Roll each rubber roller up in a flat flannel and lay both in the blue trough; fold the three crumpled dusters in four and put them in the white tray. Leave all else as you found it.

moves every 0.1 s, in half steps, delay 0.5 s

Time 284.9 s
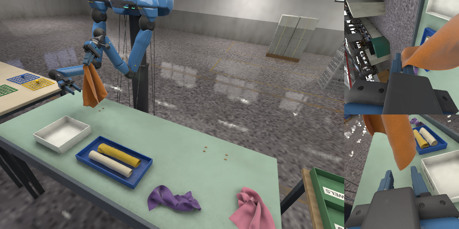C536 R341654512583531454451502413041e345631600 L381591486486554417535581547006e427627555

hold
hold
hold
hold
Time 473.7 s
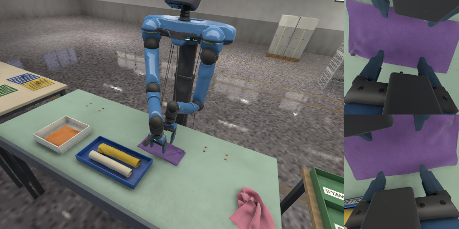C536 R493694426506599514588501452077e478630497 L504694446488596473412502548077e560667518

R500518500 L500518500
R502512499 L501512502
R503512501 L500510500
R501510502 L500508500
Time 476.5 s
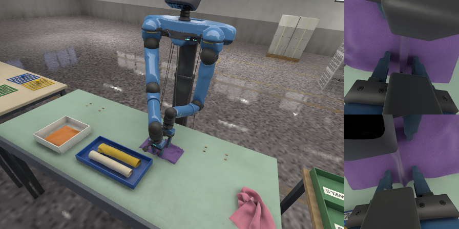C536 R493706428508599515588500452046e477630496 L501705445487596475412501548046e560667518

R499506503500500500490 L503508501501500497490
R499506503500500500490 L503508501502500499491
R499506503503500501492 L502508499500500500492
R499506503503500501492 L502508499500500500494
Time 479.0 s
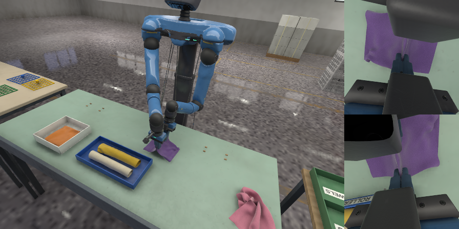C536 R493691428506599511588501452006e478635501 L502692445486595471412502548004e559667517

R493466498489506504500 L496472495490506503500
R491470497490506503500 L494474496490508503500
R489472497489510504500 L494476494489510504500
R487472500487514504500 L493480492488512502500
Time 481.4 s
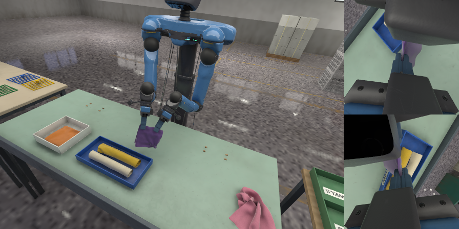C536 R468661432493588453517454413006e469656525 L486665433453573450481547586004e557666514

R468500512487522485500 L468492498487524487500
R472500511489520487500 L470492497489520491500
R476500510491516490500 L474494498491516492500
R482498508493512492500 L481494500492514494500
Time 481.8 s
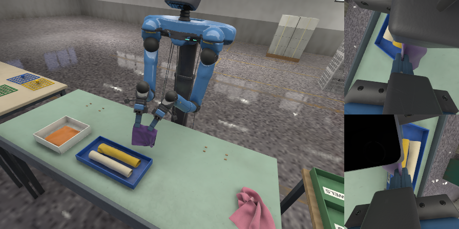C536 R460661435491583444493444418005e466659533 L478663432451572452506558581004e552665509

R491500505496508495500 L490496501
L498498501499502498500
hold
hold
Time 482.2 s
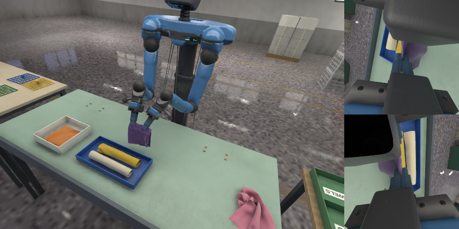C536 R453661438490578438473438426005e464662539 L470661432449573454525564573004e547663506

L500498500
hold
hold
hold
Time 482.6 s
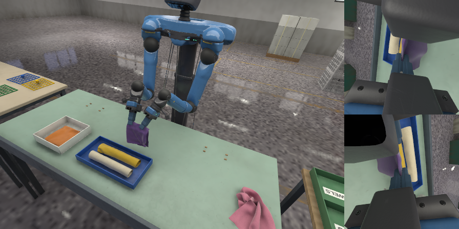C536 R450661439489576436466437430005e464663541 L467660432449573455532565569004e545663504

hold
hold
hold
hold
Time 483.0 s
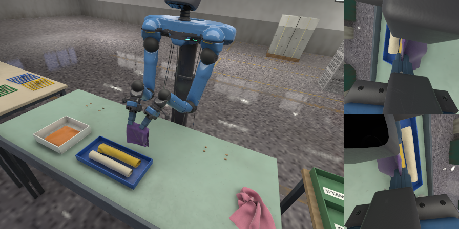C536 R450661439489576436467437430005e464663541 L468660432449573455532565569004e545663504

hold
hold
B500497500
B500492500
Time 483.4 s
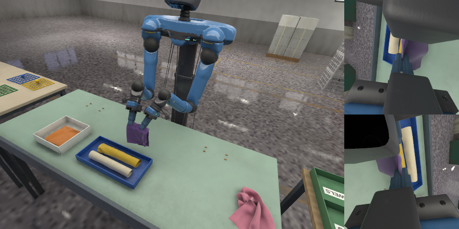C536 R450661439489576436467437430005e464663541 L468660432449573455532565569004e545663504

B500485500
B500477500
B500470500
B500464500
B500458500
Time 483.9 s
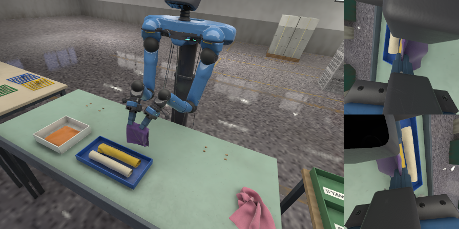C536 R450661439489576436467437430005e464663541 L467660432449573455532565569004e545663505

B500453500
B500449500
B500445500
B500442500
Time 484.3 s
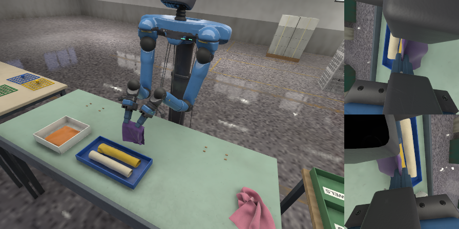C536 R444661442489576436467437430005e455663545 L461660435448573455532565569004e536663509

B500440500
B500438500
B500438500
B500439500
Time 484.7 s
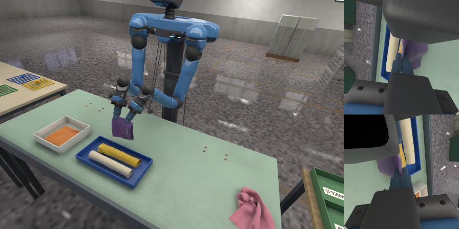C536 R423661452489576436467437430005e436663554 L440660444449573455532565569004e517663517

B500440499
B500441500
B500445500
B500449500
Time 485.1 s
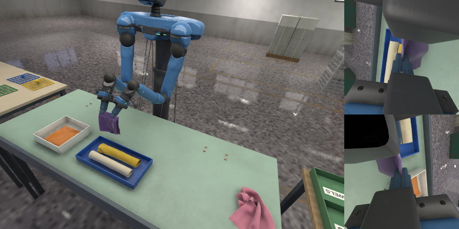C536 R399661463489576436467437430005e412663565 L416660456449573455532565569004e493663528

B500453500
B500458500
B500464500
B500470500
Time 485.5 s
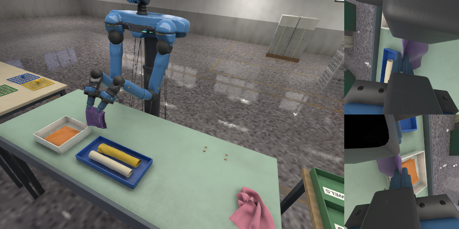C536 R377661473489576436467437430005e388663577 L394660466449573455532565569004e469663540

B500477500
B500484500
R504498499500500500500 B500491500
hold
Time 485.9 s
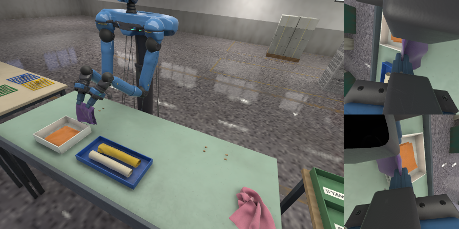C536 R355661484489576436466437430005e369663586 L372660476449573455532565569004e449663549

hold
hold
hold
hold
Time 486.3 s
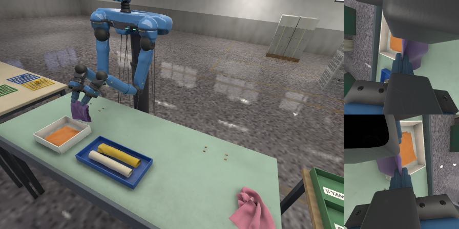C536 R345661488489576436466437430005e359663590 L362660481449573455532565569004e440663553

R488496483 L488496483
R477492463498500501500 L477492463498500501500
R471490450 L471490450
R468490445498500501500 L469490445498500501500
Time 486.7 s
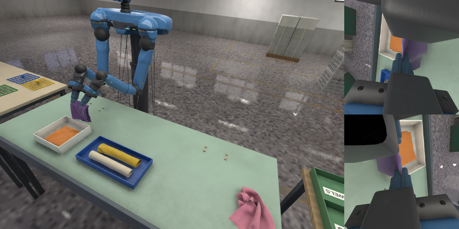C536 R345661488489576436467437430005e358663590 L362660481449573455532565569004e439663554

R465488444496500501500 L466488442496500501500
R467488443 L464488442496502501500
R467490443496502501500 L467490443496502501500
R468492445 L469494445496500501500
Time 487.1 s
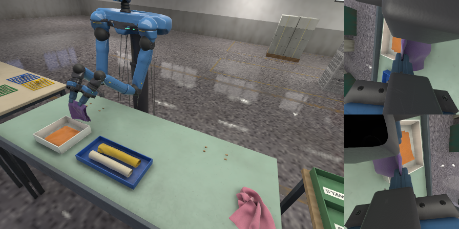C536 R342660485489576436467436430005e357661587 L359659477448572454532566568004e436661551

R468498447496500501500 L470498447496500501500
R468502447496500501500 L468500447494500502500
R468504447494500502500 L468504447
R470506447494500502500 L470506447496500501500
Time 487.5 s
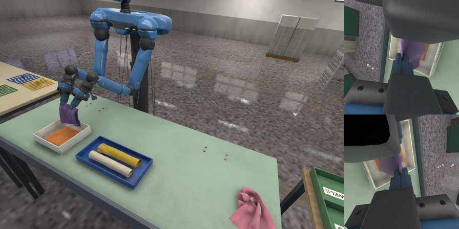C536 R335658472489575435467435431005e353657577 L352657464448571453532567567004e429656542

R471508449 L471508450494500502500
R473510454497500503500 L474512454
R479512463 L479512461496500501500
R484514470496502501500 L484512470
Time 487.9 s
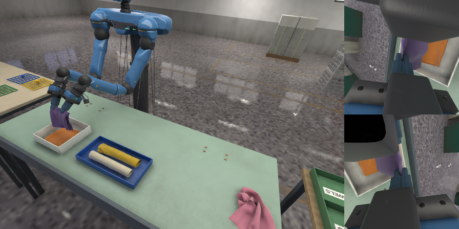C536 R328657460488573433468434433005e350651568 L344657452447570452531569565004e424650534

R489516478 L489516478
R493520485 L493520484
R494522487 L494524487
R494524487 L494524489
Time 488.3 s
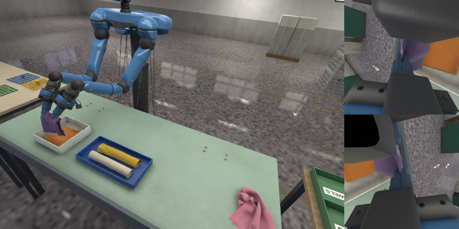C536 R321659448487571431469431434005e347645561 L338659441447568450531571563004e419644527

R495522491 L498522492
R498518494 L498518494
R499508498
R500502500 L500500500
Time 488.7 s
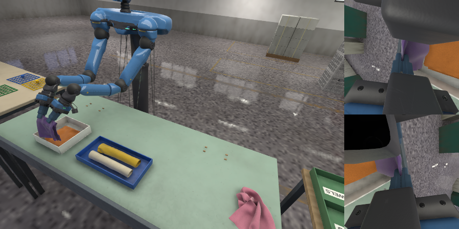C536 R318663443487570430469430435005e346643558 L335663435446567449530572563004e417641524

hold
hold
hold
hold
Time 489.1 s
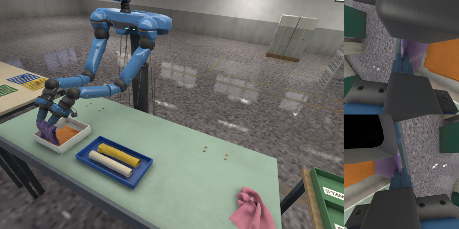C536 R317668440486570430469430436005e345642557 L334668433446567449530572563004e417640523

hold
hold
hold
hold
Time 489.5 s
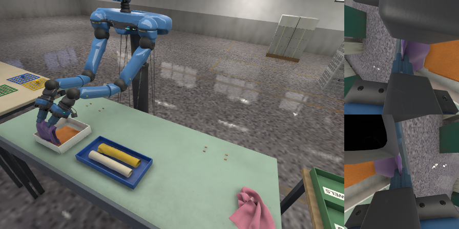C536 R317669440486570430469430436005e345642557 L334668433446567449530572563004e417639523

hold
hold
hold
hold
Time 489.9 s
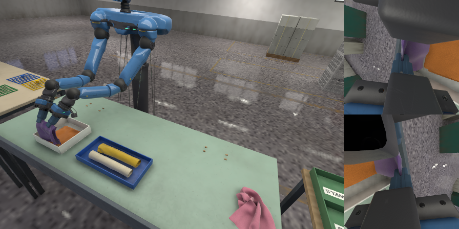C536 R317669440486570430469430436005e345642557 L334668433446567449530572563004e417640523

R502508506 L504510505
R505520509502500499500 L505520509
R506526513 L506524513502500499500
R507524515502500499500 L506524513
R507522516501500497500 L507524516502500499500
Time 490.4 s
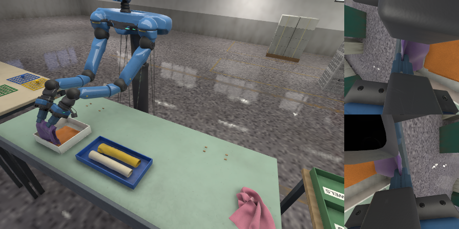C536 R317669440486570430469430436005e345642557 L334668433446567449530572563004e417640523

R509522520503500497500 L509522520504500499500
R509520522504500499500 L509518522504500499500
R511518522504500499500 L510518524503500497500
R512520523506500498500 L512518523505500496500
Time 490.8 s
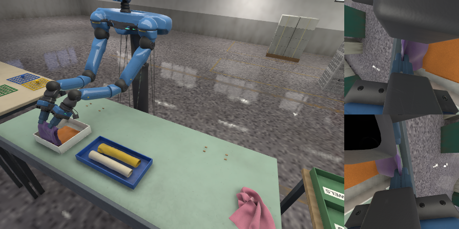C536 R318672442487571431469431435005e346643559 L335672434446568450530571563004e418641525

R512518523505500496500 L511520522
R512522523503500497500 L511522522504500499500
R509522522504500499500 L509522522504500499500
R509524522504500499500 L510522524504500499500
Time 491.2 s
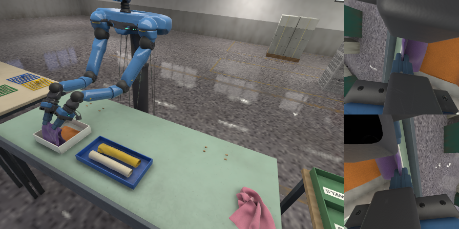C536 R320677446488573432468433433005e347646562 L337677438447569451531569565004e420644527

R511524522504500499500 L511522522504500499500
R512522523 L511524522
R509522522502500499500 L509522522502502499500
R509522520503500497500 L509522522503500497500
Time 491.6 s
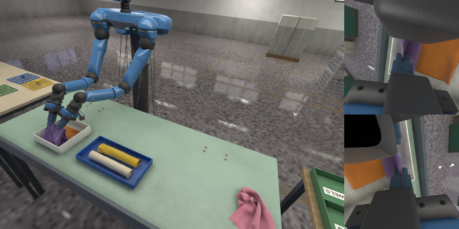C536 R322682451489575435467436431005e348649566 L339682443448572453532567567004e422648531

R509520520 L509520520503500497500
R508518518502500499500 L510518518
R510518518504500499500 L510518518502500499500
R508516518 L508516518504500499500
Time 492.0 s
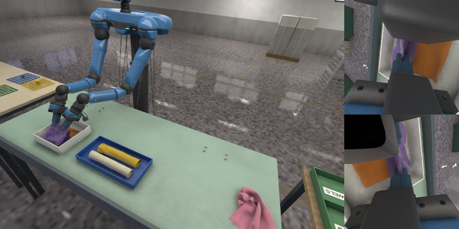C536 R324687456490577437467438429005e349652570 L341687448449573455532565569004e424651534

R508516518502502499500 L508518518
R508516518502502499500 L507516516502500499500
R507514516501500497500 L507512516502500499500
R506512513 L506510513
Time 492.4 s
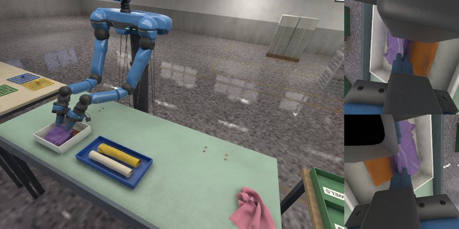C536 R326692460491578438466439428005e350655574 L343692453450575457534563570004e427653537

R505508509502500499500 L505510509
R504504505 L504504505
hold
hold
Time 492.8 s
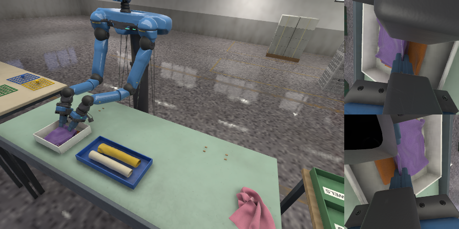C536 R328696464491579440465441427005e352657577 L345695457450576458534561572004e429655540

L500500500
L501500502
R502498506 L502498506
R504498511 L506498511
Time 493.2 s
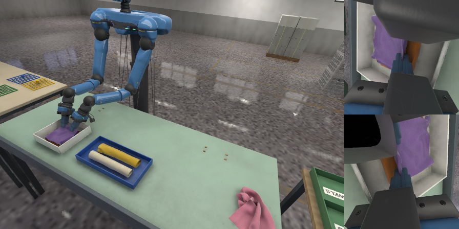C536 R329698466492580441465442427005e352658579 L346697459451576459534561572004e430656542

R506498513 L506498513
R506500511500500500510 L506498511502500499510
R502498506500500500503 L502498506502500499504
R501498502500500500510 L500498500500500500511
R500498500 L499498498
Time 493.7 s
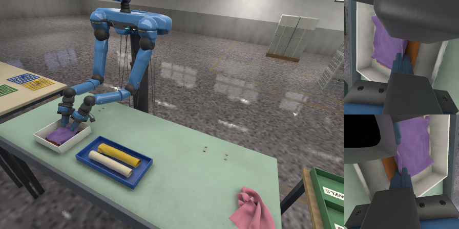C536 R330697467492580441465442427005e352658579 L346697460451576459534561572004e430657542

R499498498500500500512 L499496498500500500508
R499494498 L500494500
R500494500500500500503 L500494500500500500515
R501494502 L501494502
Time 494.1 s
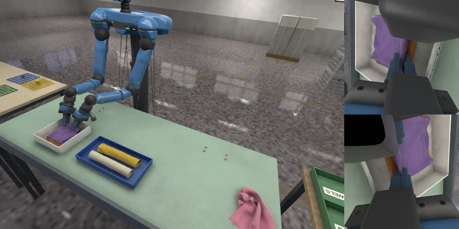C536 R330697469492580441465442427005e353659581 L347697461451577459534560572012e431657543

R501492504 L501492504
R502488508 L504490507
R505486509 L505488509
R506486511 L506486511
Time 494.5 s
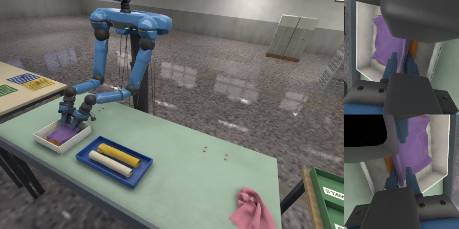C536 R330697469492580441465442427025e353659581 L347696461451577459534560572024e431657543

R506484513 L506484513
R507482515 L505482515
R507480515 L505478515
R506474513 L507474515
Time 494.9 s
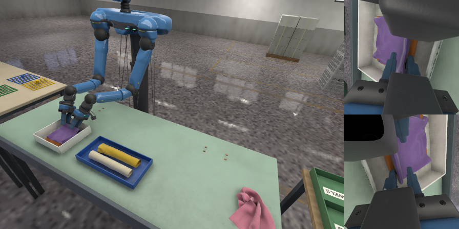C536 R331695470492580441465442427025e353659582 L348694462451577459534560572024e431658544

R506468513502500499503 L506470513500500500503
R506458511504500499500 L504458511504500499500
R505444509507500496504 L503442510507500496504
R502430508511500494500 L502428506511500494500
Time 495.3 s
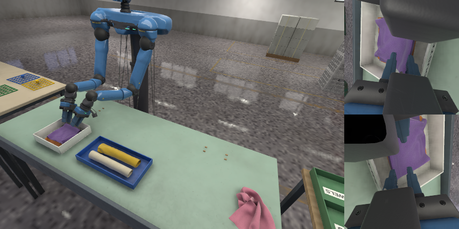C536 R332691473492580441465442427025e354660584 L349691465451577459534560572024e433659546

R502422506513500494500 L502422506513500494500
R502428506513500494500 L504428505513500494500
R502440506511500494500 L504442505511500494500
R503466503508500498500 L501466504
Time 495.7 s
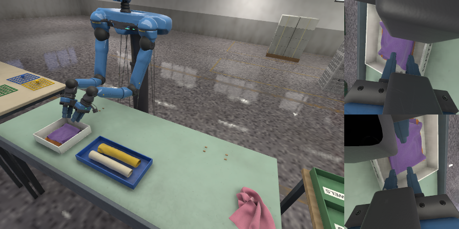C536 R333684475492581442465443426025e354660584 L350684468451577460534559573025e433659546

L500488500504500499500
hold
hold
R507496508500502494500 L530502495505488503500
